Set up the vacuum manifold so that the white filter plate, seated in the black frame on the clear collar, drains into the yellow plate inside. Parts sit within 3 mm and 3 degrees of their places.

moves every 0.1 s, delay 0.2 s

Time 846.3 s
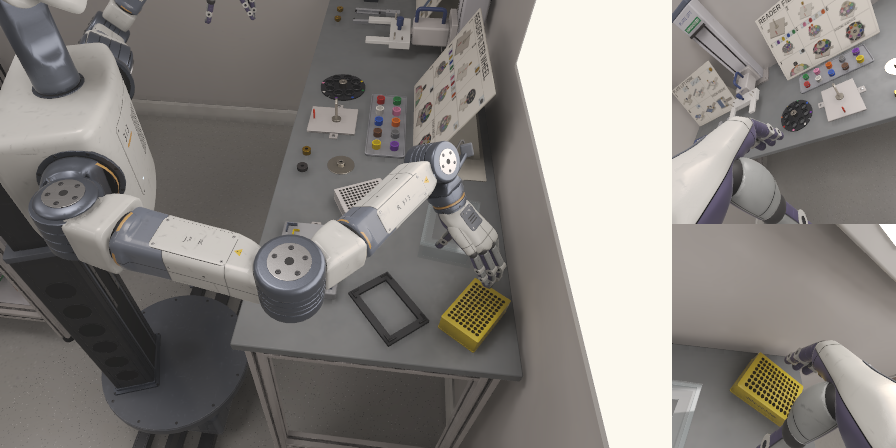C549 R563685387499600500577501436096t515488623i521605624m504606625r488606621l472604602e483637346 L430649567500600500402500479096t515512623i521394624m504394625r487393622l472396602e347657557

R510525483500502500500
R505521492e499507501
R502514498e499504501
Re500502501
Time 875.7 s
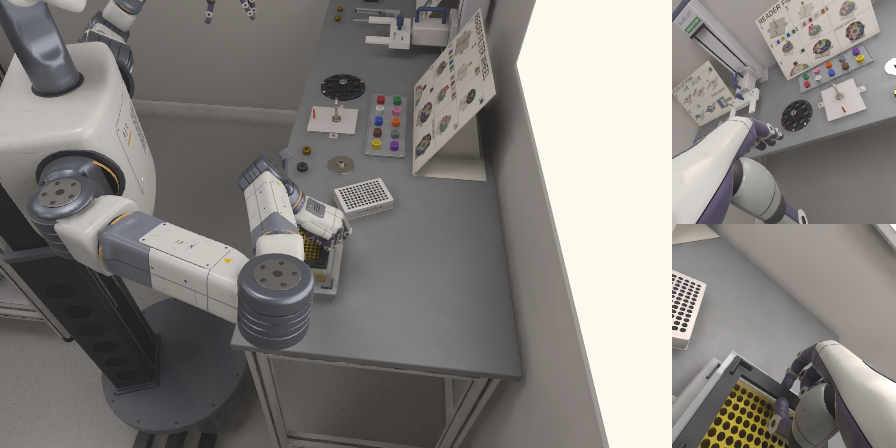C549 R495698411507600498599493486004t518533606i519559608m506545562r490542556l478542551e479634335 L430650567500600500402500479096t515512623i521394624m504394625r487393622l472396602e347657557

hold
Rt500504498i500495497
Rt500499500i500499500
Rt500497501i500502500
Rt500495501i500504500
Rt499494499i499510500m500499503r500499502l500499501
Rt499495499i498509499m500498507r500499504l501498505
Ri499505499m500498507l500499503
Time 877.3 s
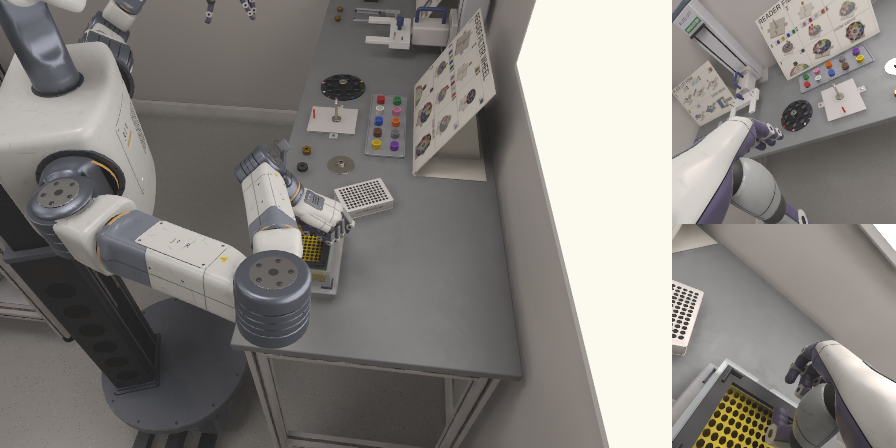C549 R495692411507600498599493486016t517525606i517568607m506543574r490540565l478539559e478630334 L430650567500600500402500479096t515512623i521394624m504394625r487393622l472396602e347657557

hold
hold
hold
hold
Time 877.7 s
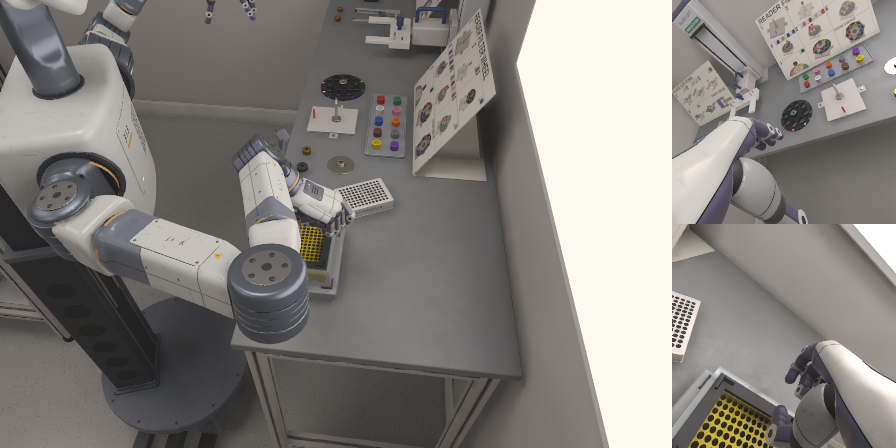C549 R495686411507600498599493486016t517525606i517568607m506543574r490540566l478539560e478627334 L430650567500600500402500479096t515512623i521394624m504394625r487393622l472396602e348658557

Rt500499502i499503502m500500501
Rt500489511i499515506m499502511r500499505l501500501
Rt500469515i500535509m498526535r499509529l501498514
Rt499451505i502546502m497565538r496545547l497520540
Rt498452491i505544493m499580521r498583534l492562539
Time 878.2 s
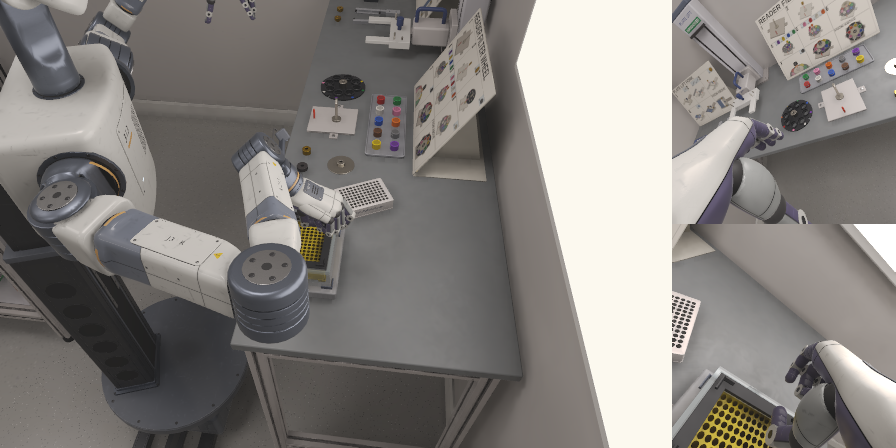C549 R495686411507600498599493486021t517523610i516573610m506543577r490540567l479539560e478627334 L430649567500600500402500479096t515512623i521394624m504394625r487393622l472396602e348658557

Rt496468486i504527490m500559501r499582508l489584509
Rt499486490i503513494l493565485
Rm500510496r500517491l498530481
Rt501498497m500506497l500508492
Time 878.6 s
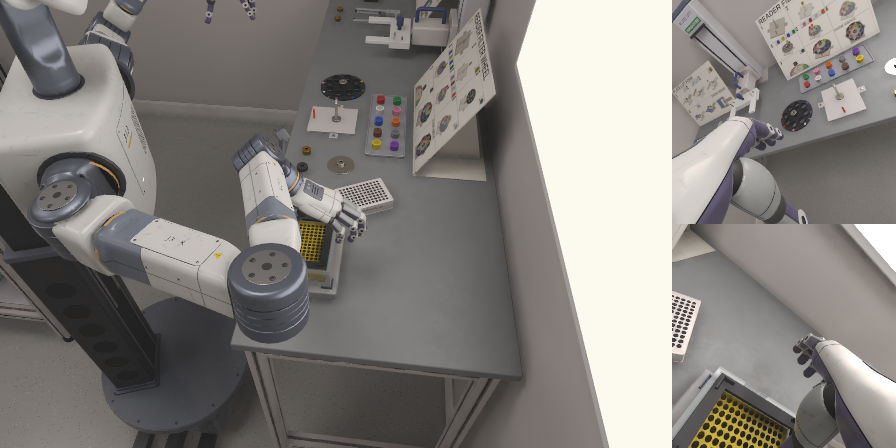C549 R495686411507600498599493486096t514470612i520626609m504620613r487614613l471594604e478627334 L430650567500600500402500479096t515512623i521394624m504394625r487393622l472396602e348658557

R503499505500497500500t500507507i500488510m500490509r500487510l503492508
R507499515500491500500t500512509i500486511m500488510r500488510l503489511
R510500524500481500500t500511508i500486510m500488509r500488509l502489510
R511501527500470501500t500509505i500485509m500487508r500488508l500489508
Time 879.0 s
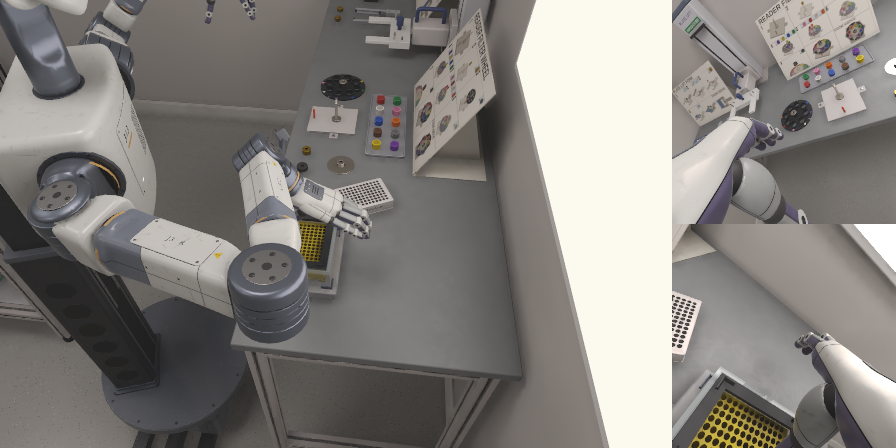C549 R495686412507600498599493488096t515465608i521628609m504628611r487628607l470621588e478627334 L430649567500600500402500479096t515512623i521394624m504394625r487393622l472396602e348658557

R512500526500464501500i500488507m500488507r500488507e495497490
R512500525500462501500t500504502i500493504m500495503r500494504e495496490
R511500524500461501500t500503502i500496502m500496502r500495502e496498493
R511501524500461502500t500505503r500498501e498498497
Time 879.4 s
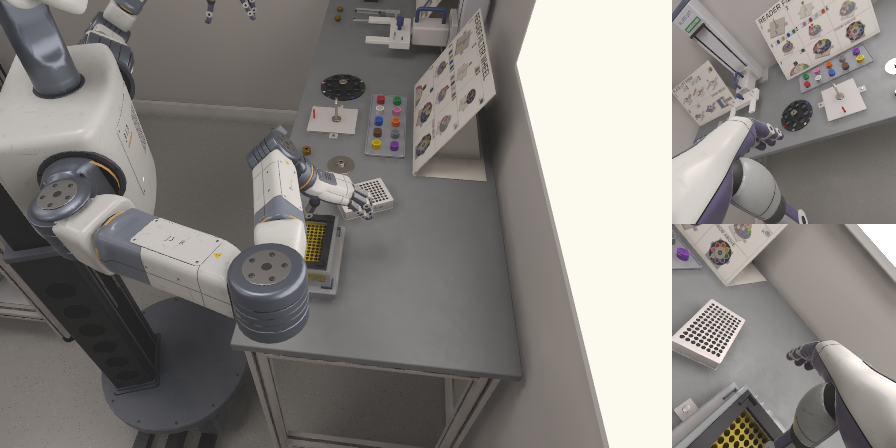C549 R500686423505600500596495527096t515478617i521609623m504610623r487611619l472603603e478626333 L430649567500600500402500479096t515512623i521394624m504394625r487393622l472396602e347657557

R512499524500462501500t500508504e501495504
R511500524500463501500t500499499i500498501m500499500
R510500524500463501500t500499500i500501500
R511499524500463501500t500502501
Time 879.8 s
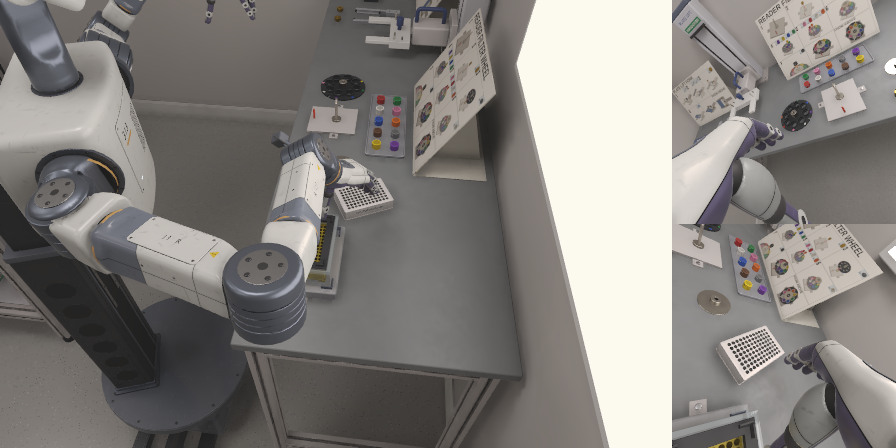C549 R505686433503600501567498574096t515484621i521605624m504606625r487607622l472602604e477624333 L430650567500600500402500479096t515512623i521394624m504394625r487393622l472396602e347657557

R511500523500464501500t500509503i500498500m500498500
R511501524500463500500t500502501i500501500m499500500
R511503526500463500500t500501500i500501500m500499500
R513510530499467500500t500499500m500501500
